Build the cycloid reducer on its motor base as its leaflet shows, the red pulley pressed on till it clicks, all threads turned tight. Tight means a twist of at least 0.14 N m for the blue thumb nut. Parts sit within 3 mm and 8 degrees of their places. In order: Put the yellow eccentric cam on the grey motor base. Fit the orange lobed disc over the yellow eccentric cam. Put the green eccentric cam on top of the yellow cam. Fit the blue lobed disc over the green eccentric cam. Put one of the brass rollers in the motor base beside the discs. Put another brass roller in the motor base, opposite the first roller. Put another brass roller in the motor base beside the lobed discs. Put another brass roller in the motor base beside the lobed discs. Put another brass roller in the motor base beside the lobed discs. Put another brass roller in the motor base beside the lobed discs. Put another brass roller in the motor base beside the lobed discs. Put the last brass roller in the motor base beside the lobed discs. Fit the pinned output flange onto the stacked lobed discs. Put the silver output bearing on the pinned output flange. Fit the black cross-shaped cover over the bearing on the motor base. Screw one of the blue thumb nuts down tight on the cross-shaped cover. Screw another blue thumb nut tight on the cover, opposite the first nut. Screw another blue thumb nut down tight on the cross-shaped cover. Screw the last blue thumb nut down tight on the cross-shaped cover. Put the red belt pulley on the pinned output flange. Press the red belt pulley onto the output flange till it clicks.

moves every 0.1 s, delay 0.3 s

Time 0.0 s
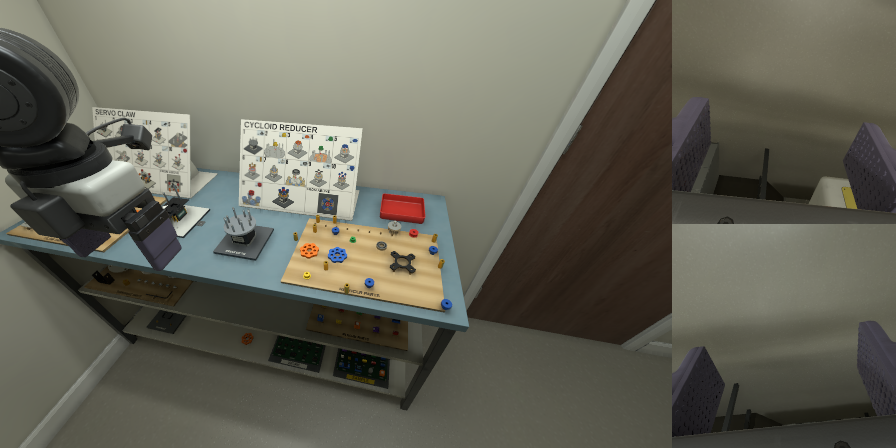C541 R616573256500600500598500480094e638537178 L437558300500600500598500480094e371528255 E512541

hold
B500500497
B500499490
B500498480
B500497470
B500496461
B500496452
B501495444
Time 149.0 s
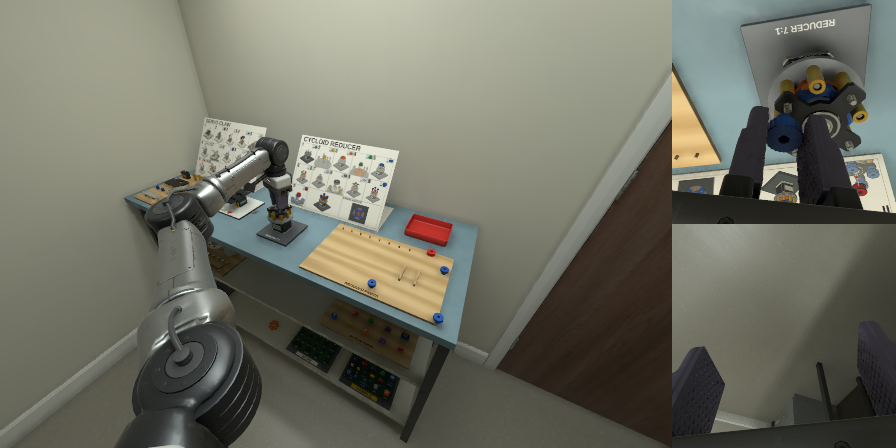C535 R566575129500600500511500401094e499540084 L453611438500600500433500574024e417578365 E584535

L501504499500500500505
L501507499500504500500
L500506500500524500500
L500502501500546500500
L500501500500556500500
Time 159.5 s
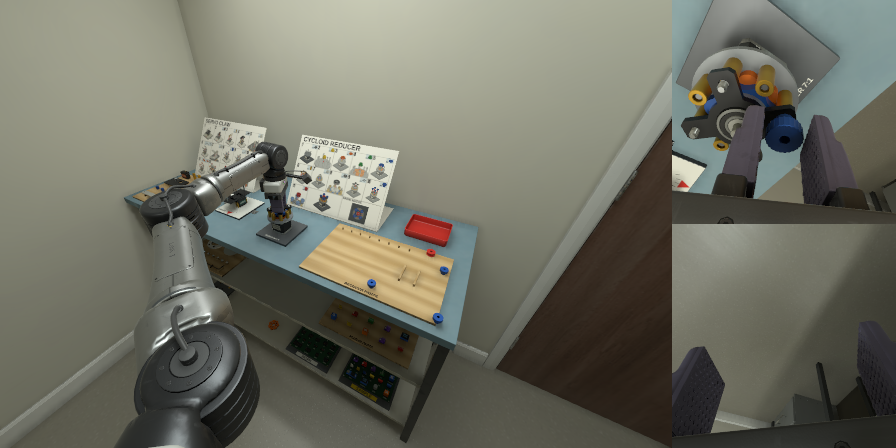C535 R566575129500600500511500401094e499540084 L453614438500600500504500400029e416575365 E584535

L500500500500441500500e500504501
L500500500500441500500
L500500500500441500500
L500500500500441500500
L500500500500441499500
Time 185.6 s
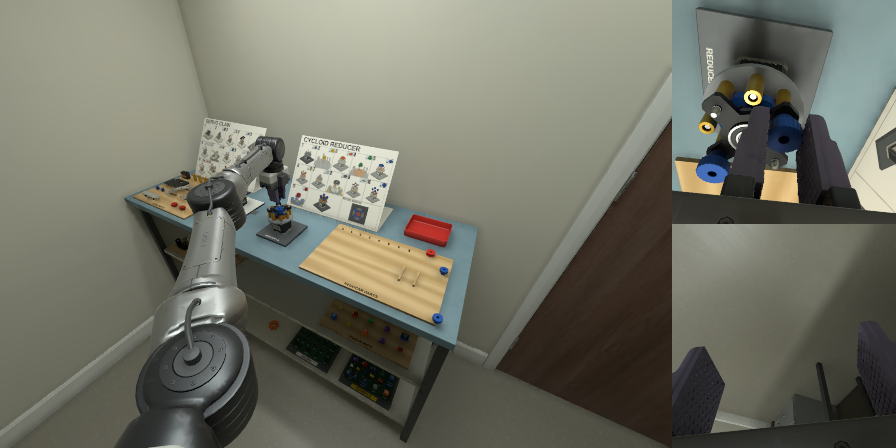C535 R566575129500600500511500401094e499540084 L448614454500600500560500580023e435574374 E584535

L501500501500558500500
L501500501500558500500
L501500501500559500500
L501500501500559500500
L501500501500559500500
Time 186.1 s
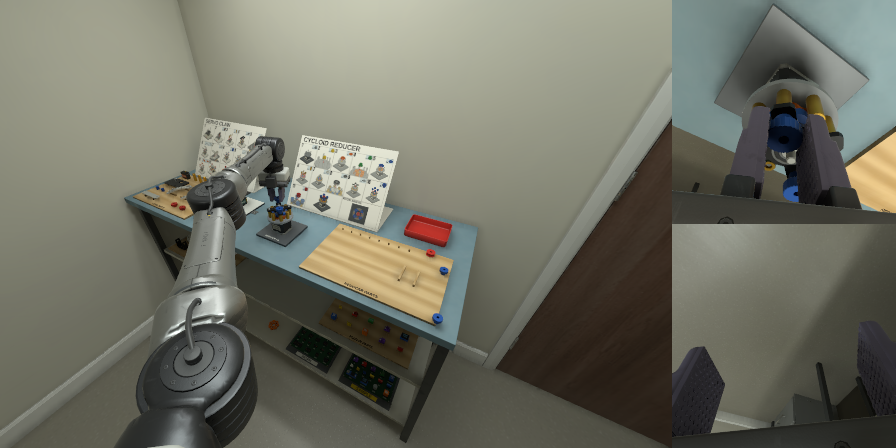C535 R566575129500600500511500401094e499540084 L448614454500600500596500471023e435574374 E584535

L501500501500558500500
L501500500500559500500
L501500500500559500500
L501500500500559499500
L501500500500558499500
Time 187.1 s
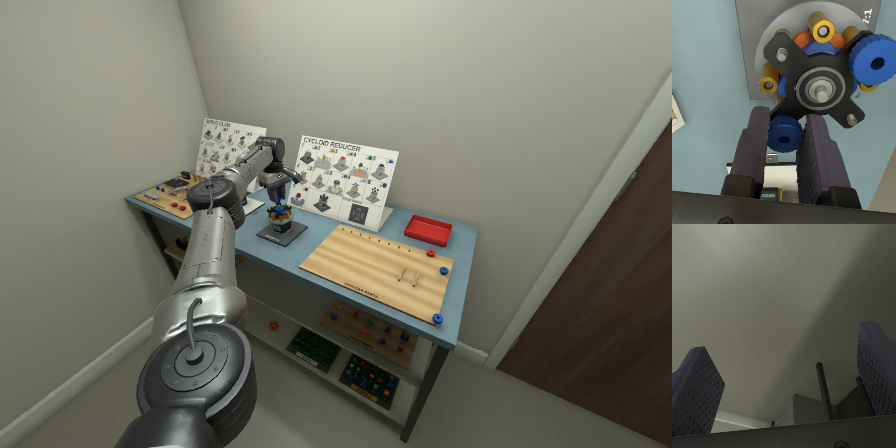C535 R566575129500600500511500401094e499540084 L448614454500600500426500433023e435573373 E584535

L500500500500512500500
hold
hold
L501500500500500500510
L501500500500500500506
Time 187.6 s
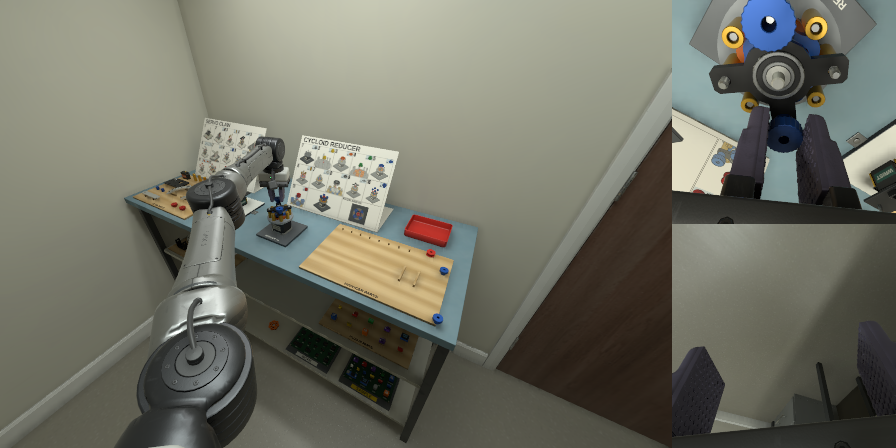C535 R566575129500600500511500401094e499540084 L448615454500600500400500501023e435573373 E584535

hold
hold
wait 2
L499500500500496500500
L499500500500475500500
L500500500500453500500
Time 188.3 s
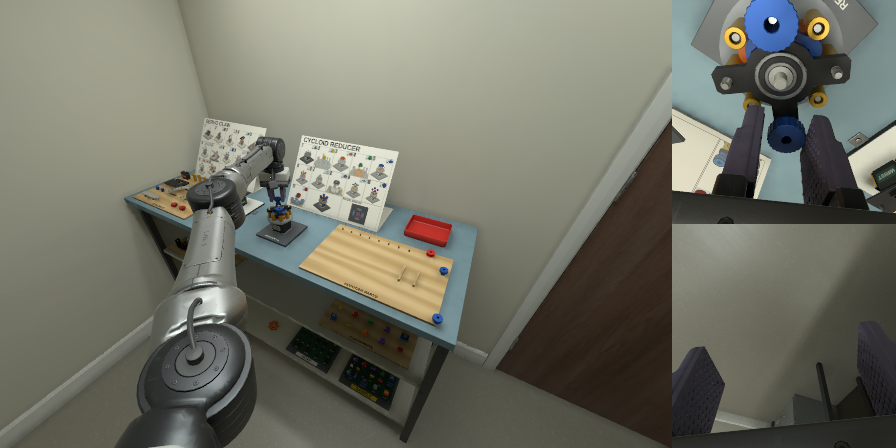C535 R566575129500600500511500401094e499540084 L448615454500600500400500502029e435573373 E584535

L500500500500443500500
L500499500500441500500
L500499500500441500500
L500500500500441500500
L500501500500441500500
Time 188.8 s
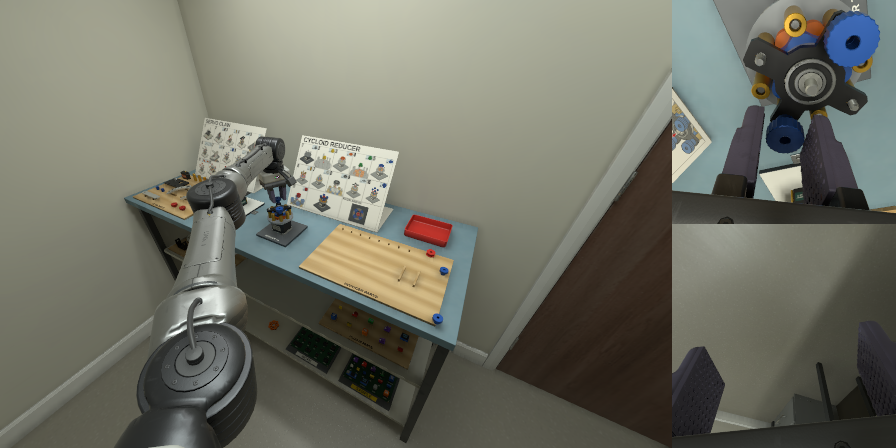C535 R566575129500600500511500401094e499540084 L448615454500600500423500437029e435573374 E584535

L500500500500441500500
L500500500500441500500
L500500500500441500500
L500500500500441500500
L500500500500441500500
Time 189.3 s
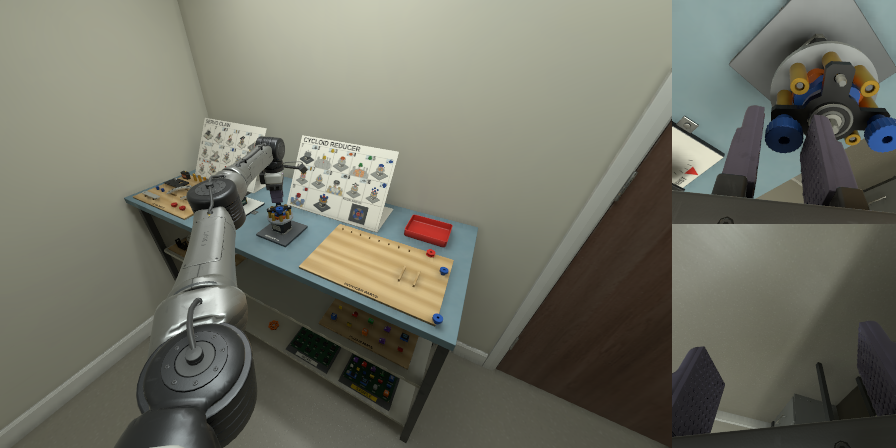C535 R566575129500600500511500401094e499540084 L448614454500600500524500403029e435573374 E584535

L500500500500441500500
L500500500500441500500
L500500500500441500500
L500500500500441500500
L500500500500441500500
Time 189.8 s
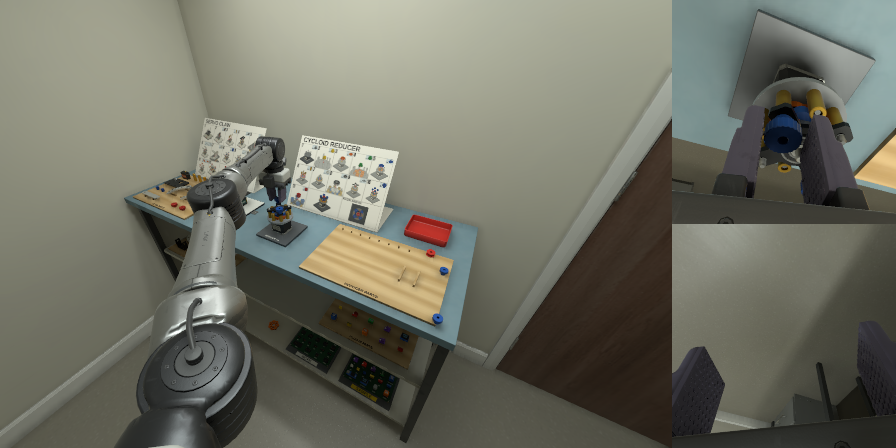C535 R566575129500600500511500401094e499540084 L448614454500600500600500490029e436573374 E584535

L500500500500441500500
L500500500500441500500
L500500500500441500500
L500500500500441500500
L500500500500441500500
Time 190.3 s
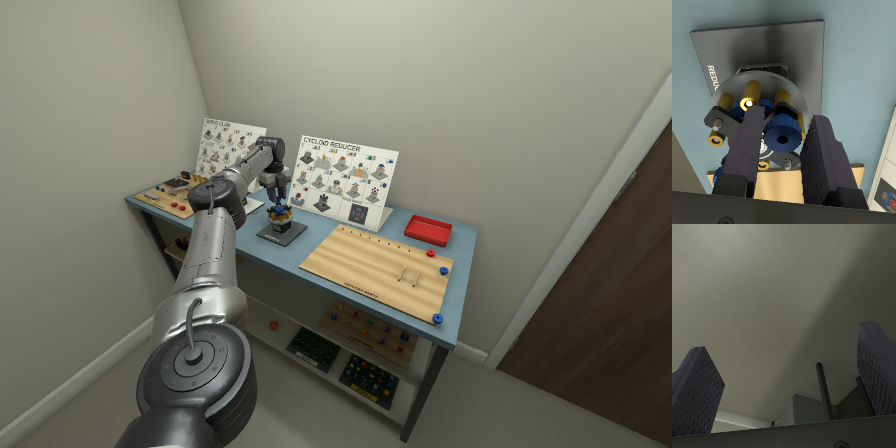C535 R566575129500600500511500401094e499540084 L448614454500600500561500579029e436573374 E584535

L500500500500441500500
L500500500500441500492
L500500500500441500500
L500500500500449500500
L500500500500491500500
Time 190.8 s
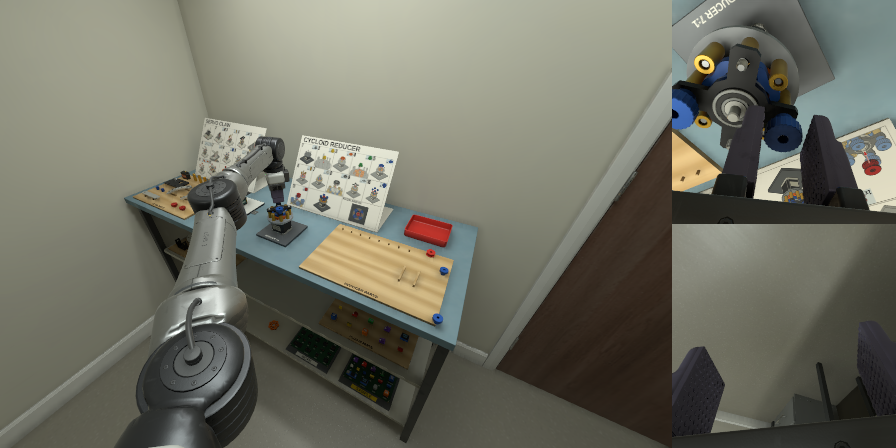C535 R566575129500600500511500401094e499540084 L448614454500600500456500590029e436574374 E584535

L500500500500535500500
L500500500500555500500
L500500500501560500497
L500500500501559500500
L500500500500559500500
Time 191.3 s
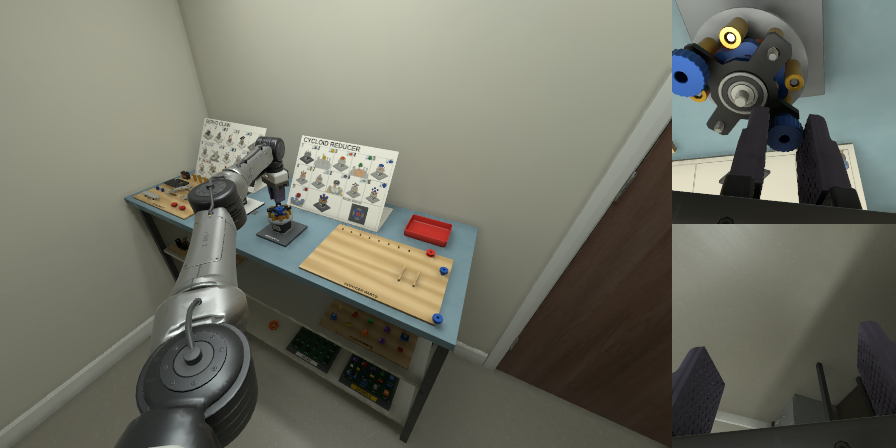C535 R566575129500600500511500401094e499540084 L448615454500600500451500587023e436574374 E584535

L499500501500559500500
L500500501500559500500
L500500501500560500500
L500500501500560500500
L500500501501559500500
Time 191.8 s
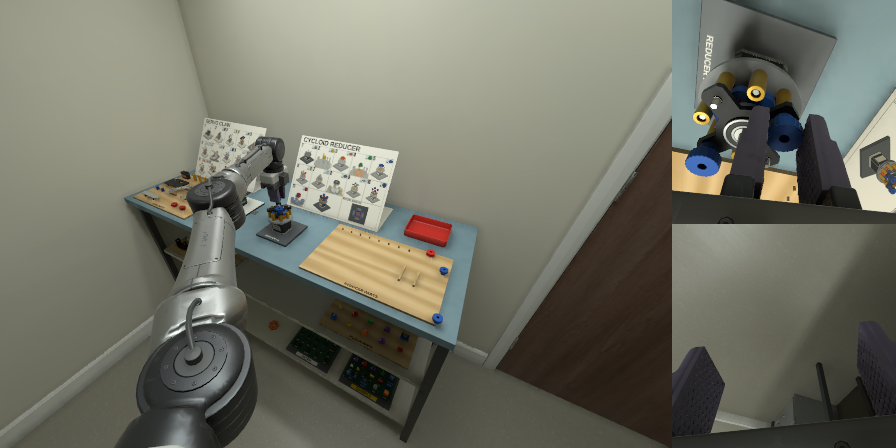C535 R566575129500600500511500401094e499540084 L448615454500600500547500588023e435574374 E584535

L500500501501559500500
L500500501500559500500
L500500501500559500500
L501500501500559500500
L501500501500559500500
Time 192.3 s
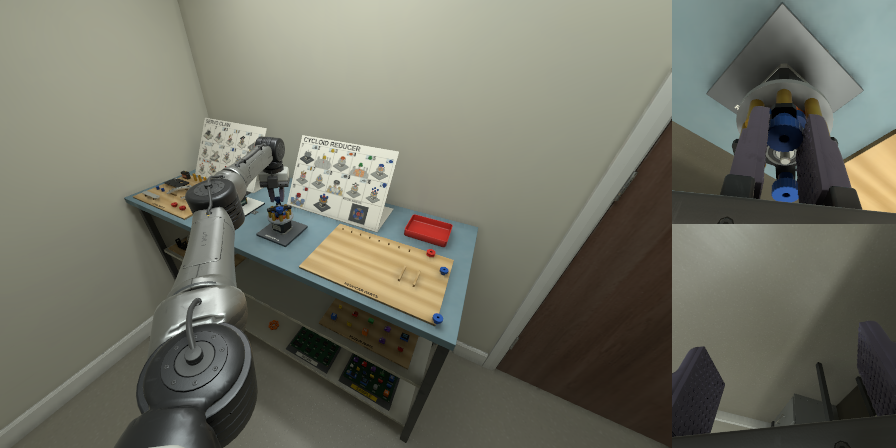C535 R566575129500600500511500401094e499540084 L448615454500600500600500495023e435573373 E584535

L501500501500559500500
L501500501501560500500
L501500501500560499500
L501500501500559500500
L501500501500559500500
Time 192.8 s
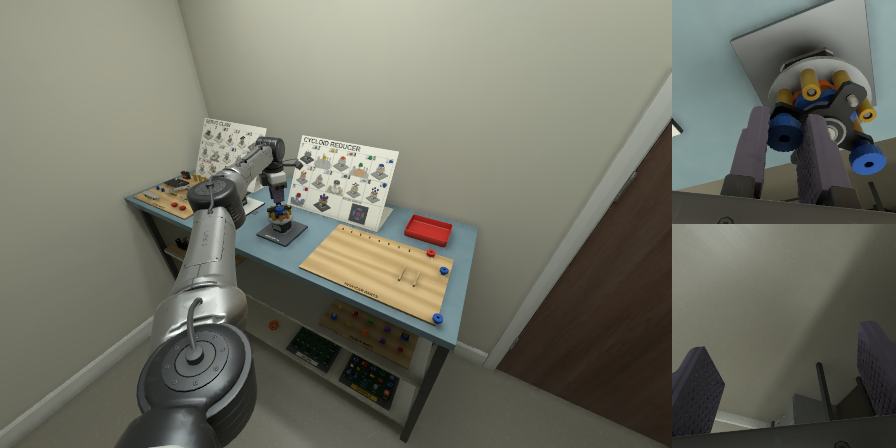C535 R566575129500600500511500401094e499540084 L448615454500600500539500408023e436573374 E584535

L501500500500559500500
L501500500500559500500
L501500500500559499506
L501500500500559499500
L501500500500551500500
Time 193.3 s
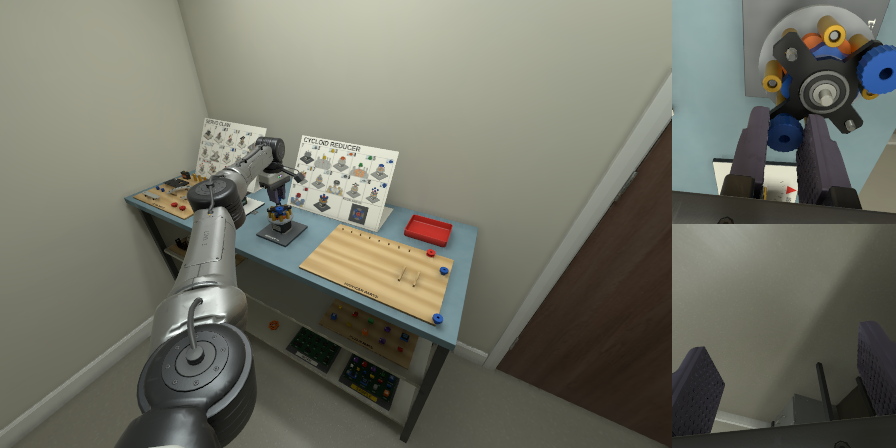C535 R566575129500600500511500401094e499540084 L448615454500600500426500433023e436573374 E584535

L501500500500510500500
L500500500500465500500
L499500500500445500500
L499500500500441500500
L500500500500441500500
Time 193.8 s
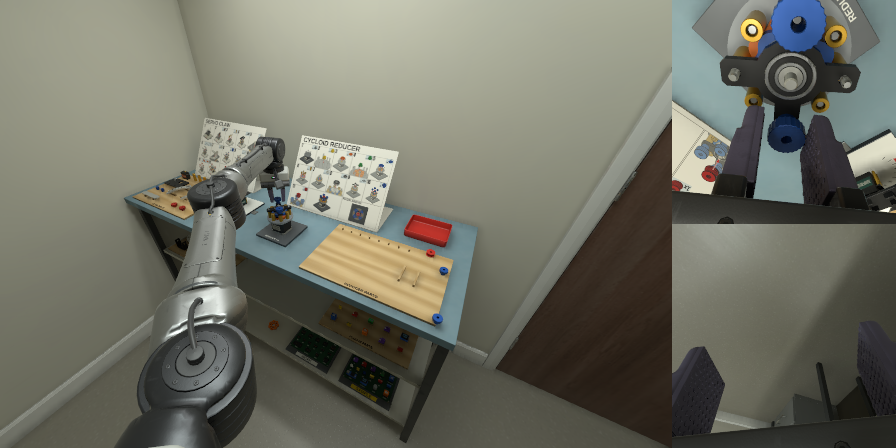C535 R566575129500600500511500401094e499540084 L448615454500600500403500476029e436573374 E584535

L500500500500441500500
L500500500500441500500
L500500500500441500500
L500500500500440500500
L500500500500441500500
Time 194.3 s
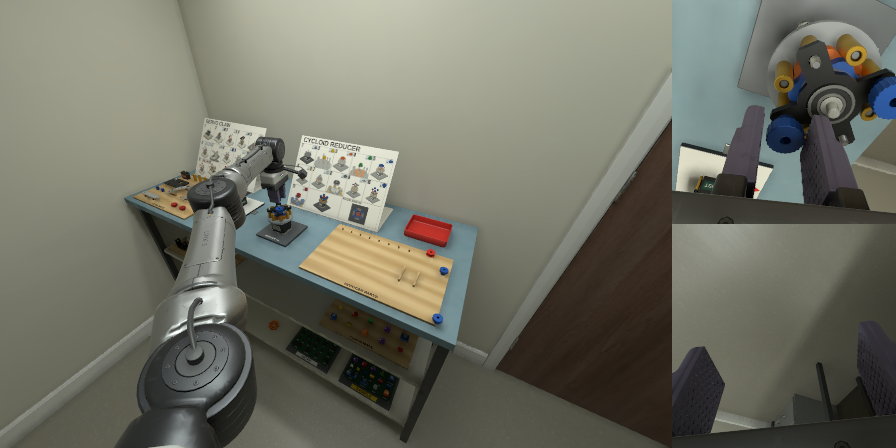C535 R566575129500600500511500401094e499540084 L448615454500600500479500402029e436573374 E584535

L500500500500441500500
L500500500500441500500
L500500500500441500500
L500500500500441500500
L500500500500441500500
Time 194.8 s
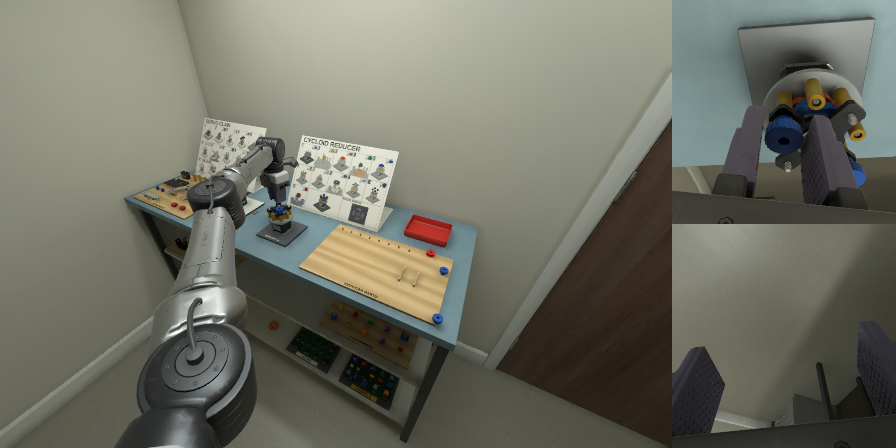C535 R566575129500600500511500401094e499540084 L448615454500600500579500439029e435573374 E584535

L500500500500441500500
L500500500500441500500e501504500
L500500500500441499500
L500500500500441500500
L500500499500441500500
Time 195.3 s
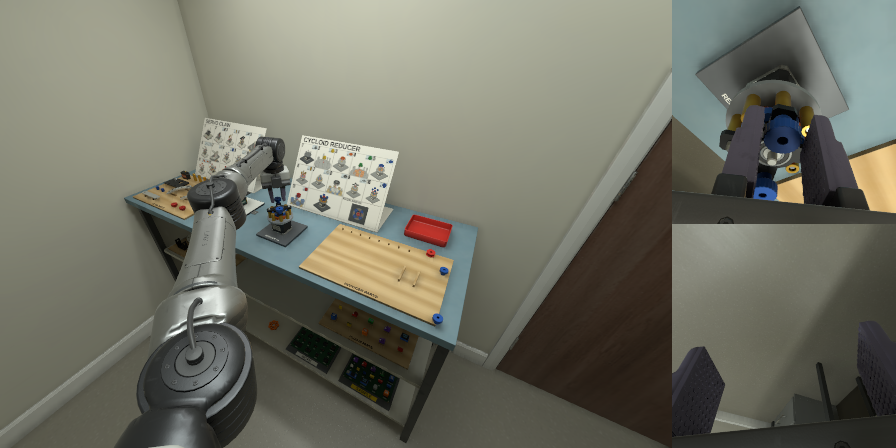C535 R566575129500600500511500401094e499540084 L448615454500600500590500544029e436573374 E584535

L501500500500441500500
L499500500500441500500
L500500500500441500500
L500500500500441500492
L500500500500441500500
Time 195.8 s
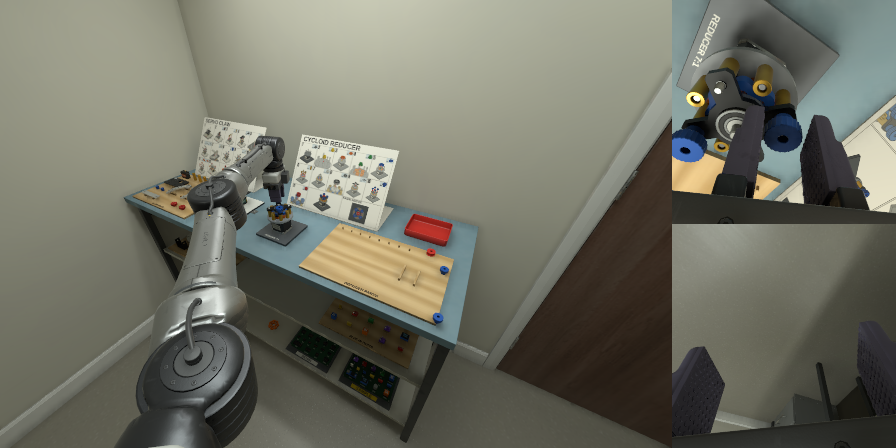C535 R566574129500600500511500401094e499540084 L448614454500600500499500600029e436574374 E584535

L500500500500445500500
L500500500500466500500
L500500500500488500500
hold
L500500500500500500497
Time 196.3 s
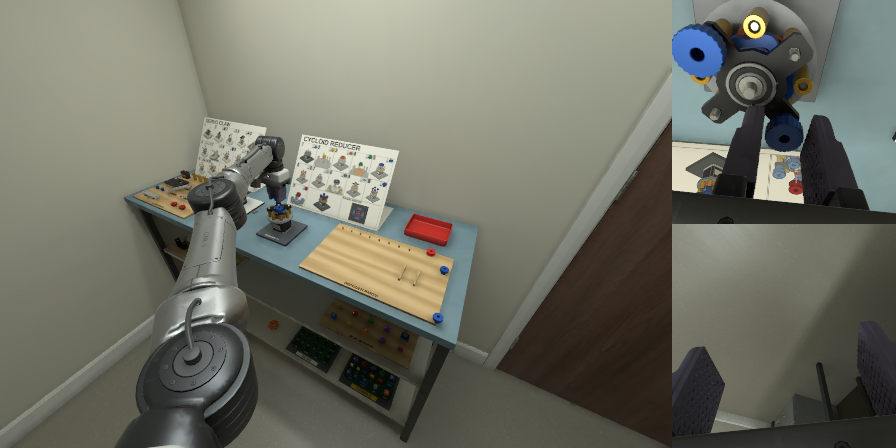C535 R566574129500600500511500401094e499540084 L448614454500600500413500549026e436574374 E584535

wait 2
L500500500500525500500
L500500500500550500500
L500500500500558500500
L500500500500559500500
L500500500500559500500
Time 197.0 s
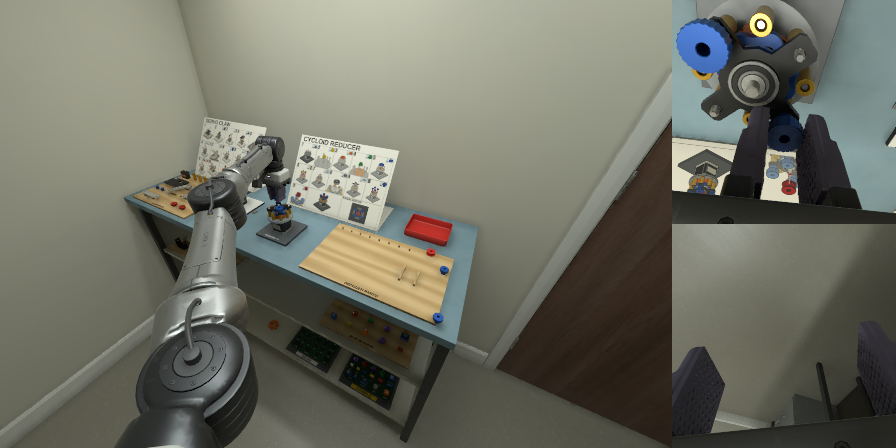C535 R566574129500600500511500401094e499540084 L448614454500600500418500558023e436574374 E584535

L500500500500559500500
L500500501500559500500
L500500501500559500500
L500500501500559500500
L500500501500559500500
